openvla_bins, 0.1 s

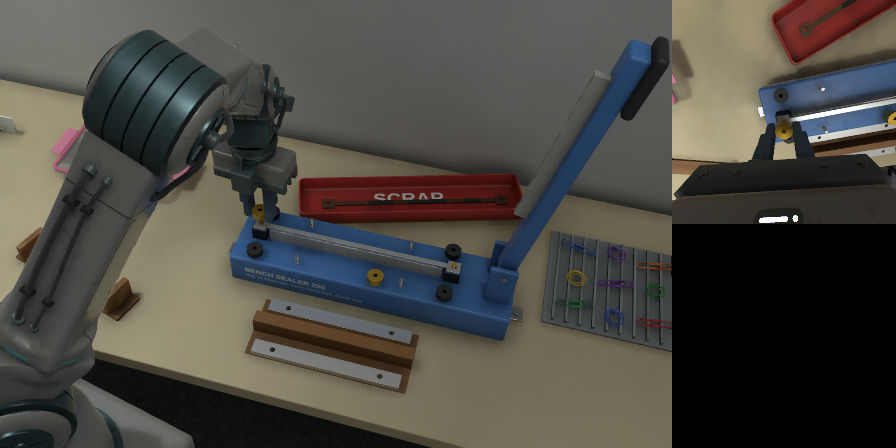R -115 -22 1135, 0 66 75, 93 28 -24, 24. Base. Camera 951, 2 -66 -75

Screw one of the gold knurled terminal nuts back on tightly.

128 130 130 128 128 128 0 128 128 128
